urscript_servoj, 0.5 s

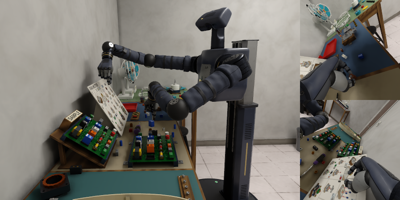R joints 95 24 -75 55 111 -82 -47, 646 -102 262, 0 0 -100, 18 98 0, 8, tips 15 31 124, 15 63 126, 7 44 74, -10 40 66, -21 39 59. L joints 61 12 -78 103 63 -64 -2, 391 -134 33, 1 0 -100, -6 100 0, 5, tips 15 -33 124, 16 -62 125, 6 -44 73, -10 -40 65, -21 -39 58. Torso joints 636. Base. Camera 594 1065 401, -15 -97 -21, -99 16 -3
servoj([1.6617, 0.4201, -1.3041, 0.9623, 1.9426, -1.4292, -0.8178]) # right
rq_move(234) # right
set_thumb([0.015, 0.031, 0.124]) # right
set_index([0.015, 0.063, 0.126]) # right
set_middle([0.007, 0.044, 0.074]) # right
set_ring([-0.010, 0.040, 0.066]) # right
set_little([-0.021, 0.039, 0.059]) # right
servoj([1.0560, 0.2116, -1.3611, 1.8043, 1.1016, -1.1122, -0.0274]) # left
rq_move(242) # left
set_thumb([0.015, -0.033, 0.124]) # left
set_index([0.016, -0.062, 0.125]) # left
set_middle([0.006, -0.044, 0.073]) # left
set_ring([-0.010, -0.040, 0.065]) # left
set_little([-0.021, -0.039, 0.058]) # left
set_torso([0.636])
set_base([0.000, 0.000, 0.0000])

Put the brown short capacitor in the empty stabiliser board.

set_middle([0.006, 0.044, 0.074]) # right
set_little([-0.021, 0.039, 0.060]) # right
servoj([1.1036, 0.2460, -1.2920, 1.9956, 0.8883, -1.3169, 0.4494]) # left
rq_move(255) # left
set_thumb([0.015, -0.040, 0.122]) # left
set_index([0.016, -0.054, 0.123]) # left
set_middle([0.006, -0.044, 0.067]) # left
set_ring([-0.010, -0.040, 0.059]) # left
set_little([-0.021, -0.040, 0.054]) # left
set_base([0.000, 0.000, 0.0001])
